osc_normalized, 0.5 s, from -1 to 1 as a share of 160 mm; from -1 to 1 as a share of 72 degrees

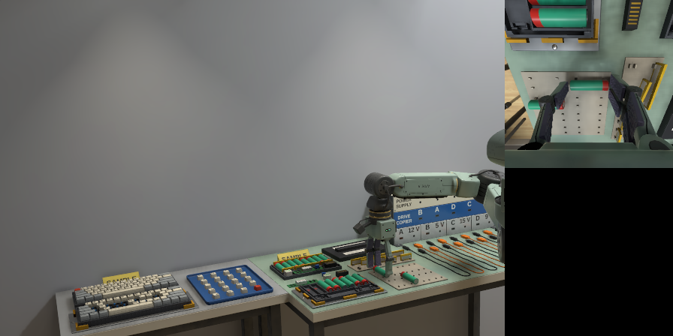R 627 72 832, 0 0 -100, 97 -26 0, 69. Camera -548 1328 1453, 81 -56 -18, -58 -82 -6

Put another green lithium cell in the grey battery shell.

[0.000, 0.000, -0.012, 0.004, -0.005, 0.000, -0.01]
